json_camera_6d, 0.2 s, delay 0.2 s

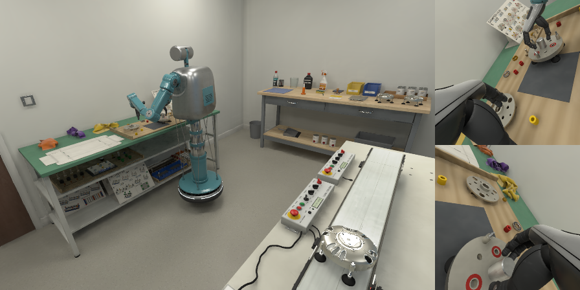R -568 -315 2366, 4 91 41, -99 -1 13, 46, tips 15 17 125, 23 77 125, 6 77 125. L -717 -256 2055, 4 91 41, 31 38 -87, 96, tips 15 12 123, 21 -106 124, 4 -106 125. Base. Camera 739, -4 -91 -41
{"right": {"position": [-0.568, -0.315, 2.366], "rotation": [-0.123, 0.408, -0.904, -0.991, -0.011, 0.130], "gripper": 0.046, "thumb": [0.015, 0.017, 0.125], "index": [0.023, 0.077, 0.125], "middle": [0.006, 0.077, 0.125]}, "left": {"position": [-0.717, -0.256, 2.055], "rotation": [0.948, -0.166, 0.270, 0.314, 0.377, -0.871], "gripper": 0.096, "thumb": [0.015, 0.012, 0.123], "index": [0.021, -0.106, 0.124], "middle": [0.004, -0.106, 0.125]}, "base": [0.000, 0.000, 0.000]}

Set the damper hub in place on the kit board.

{"right": {"position": [-0.568, -0.315, 2.366], "rotation": [-0.123, 0.408, -0.905, -0.991, -0.011, 0.130], "gripper": 0.030, "thumb": [0.015, 0.025, 0.125], "index": [0.023, 0.070, 0.125], "middle": [0.006, 0.069, 0.125]}, "left": {"position": [-0.716, -0.256, 2.055], "rotation": [0.948, -0.166, 0.270, 0.314, 0.377, -0.871], "gripper": 0.096, "thumb": [0.015, 0.012, 0.123], "index": [0.021, -0.106, 0.124], "middle": [0.004, -0.106, 0.125]}, "base": [0.000, 0.000, 0.000]}
